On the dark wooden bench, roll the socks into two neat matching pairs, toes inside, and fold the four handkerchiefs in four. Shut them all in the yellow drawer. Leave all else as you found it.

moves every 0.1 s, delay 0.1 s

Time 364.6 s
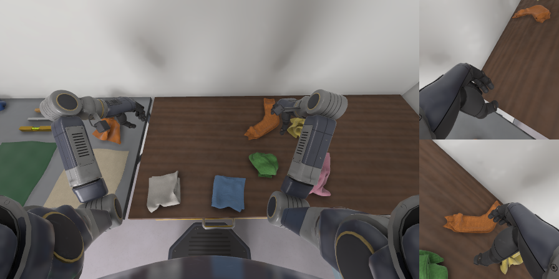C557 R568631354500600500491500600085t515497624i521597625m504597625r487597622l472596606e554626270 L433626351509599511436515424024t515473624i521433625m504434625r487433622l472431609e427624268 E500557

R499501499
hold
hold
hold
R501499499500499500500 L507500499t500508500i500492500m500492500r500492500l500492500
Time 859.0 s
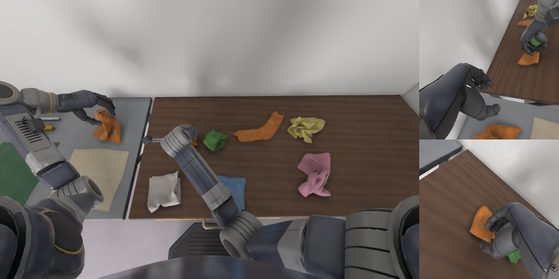C557 R475655342501600502504498600026t515526624i521567625m504567625r488567622l472570609e522624255 L409617348520597515424525440040t515481625i521426626m504425625r488425622l472423609e415615277 E500557

R501509499
R501508499
R501507499
R501507499
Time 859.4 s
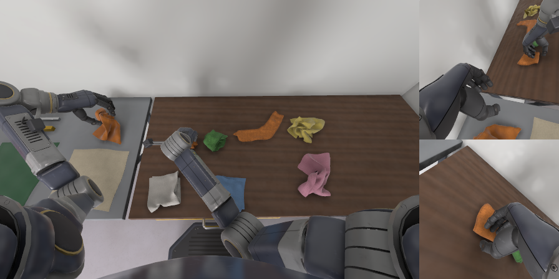C557 R475658342501600503504497600026t515526624i521567625m504567625r488567622l472570609e523624255 L408617348519597515424525440040t515481625i521426626m504425625r488425622l472423609e415615277 E500557

R501506499501500501500
R501504499
R501504499
R501504499
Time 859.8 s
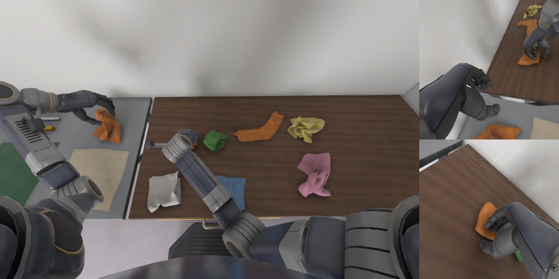C557 R475661342500600503504497600026t515526624i521567625m504567625r488567622l472570609e524625254 L409617348519597515424525440040t515481625i521426626m504425625r488425622l472423609e415615277 E500557

R501503499
R501502499
R501502499501500500500
hold
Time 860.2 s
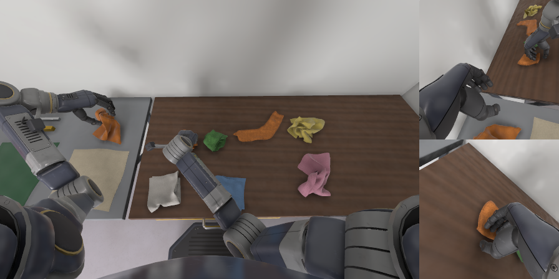C557 R475662342500600504505496600026t515526624i521567625m504567625r488567622l472570609e525625254 L408617348519597515424525440040t515481625i521426626m504425625r488425622l472423609e415615277 E500557

hold
R501501499
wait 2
R501502499
hold
R501503499
Ri501501500m500501501
hold
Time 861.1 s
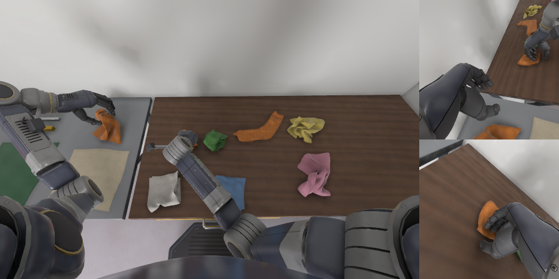C557 R475662343500600505505495600025t515526624i521567625m504567625r488567622l472570609e525625254 L408617348519597515424525440040t515481625i521426626m504425625r488425622l472423609e415615277 E500557

R501503499
hold
R501504498
hold
R501503499
hold
hold
Ri500502501
hold
Rm500502501
hold
hold
R501504499m500502500
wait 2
Rt500505500i500496500m500496500r500495500l500495500
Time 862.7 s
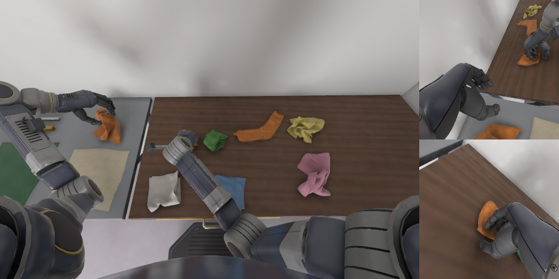C557 R475663343500600505505495600026t515526624i521567625m504567625r488567622l472570609e525625254 L408617348519597515424525440040t515481625i521426626m504425625r488425622l472423609e415615278 E500557

Ri500495500
Rt500505500i500495500m500496500r500495500l501495500
Rt500504500i500495500m500496500r500495500l501495500
Rt500504500i500495500m500496500r500495500l500495500
